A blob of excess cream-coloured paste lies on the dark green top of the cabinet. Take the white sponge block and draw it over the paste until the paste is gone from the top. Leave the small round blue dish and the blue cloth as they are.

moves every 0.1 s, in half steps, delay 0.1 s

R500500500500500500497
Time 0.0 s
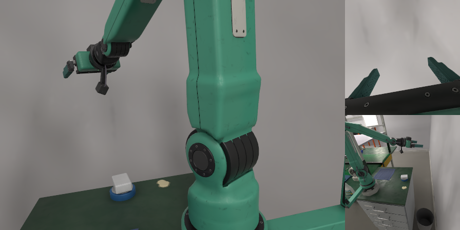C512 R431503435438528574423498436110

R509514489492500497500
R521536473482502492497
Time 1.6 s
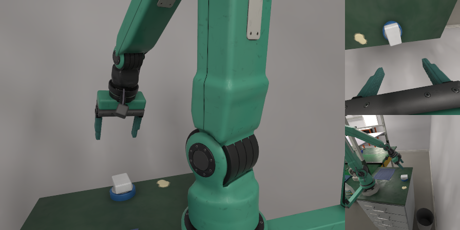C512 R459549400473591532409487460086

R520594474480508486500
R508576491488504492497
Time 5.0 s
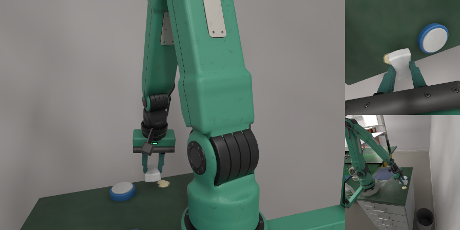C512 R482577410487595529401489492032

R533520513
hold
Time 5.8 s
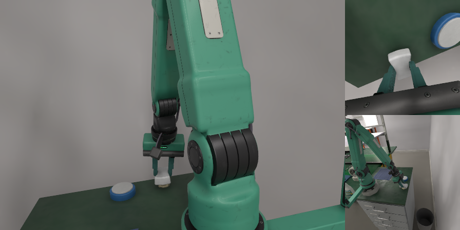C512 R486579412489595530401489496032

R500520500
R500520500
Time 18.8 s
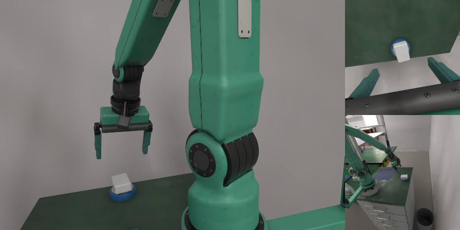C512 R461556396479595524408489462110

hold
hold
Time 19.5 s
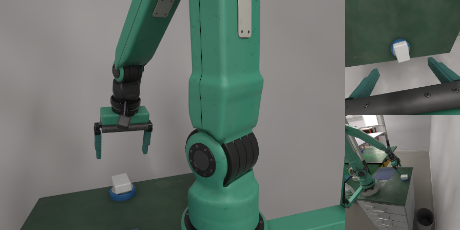C512 R461556396479595524408489462110

done
